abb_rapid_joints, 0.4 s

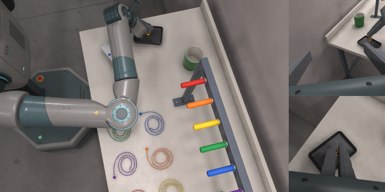R joints 85 14 -79 108 -122 84 61, 638 93 80, 49 29 -82, 51 -86 0, 6. L joints 59 91 -36 116 -63 50 -23, 565 404 283, 67 -59 -45, -69 -72 -9, 128. Torso joints 597. Camera 545 -511 1051, 4 29 -95, 99 -12 0
T_ROB_R: MoveAbsJ [85.1,14.4,-78.8,107.9,-122.2,84.1,61.1], vmax, fine, tool0;
T_ROB_R: g_MoveTo 6.4;
T_ROB_L: MoveAbsJ [59.5,90.6,-35.8,115.9,-63.0,49.7,-22.8], vmax, fine, tool0;
T_ROB_L: g_MoveTo 128.0;
Set_torso [596.7];

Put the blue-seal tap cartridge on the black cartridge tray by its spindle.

T_ROB_R: MoveAbsJ [84.8,14.4,-79.0,108.0,-122.6,83.9,61.2], vmax, fine, tool0;
T_ROB_R: g_MoveTo 0.1;
T_ROB_L: MoveAbsJ [59.5,90.6,-35.8,115.8,-62.9,49.7,-22.8], vmax, fine, tool0;
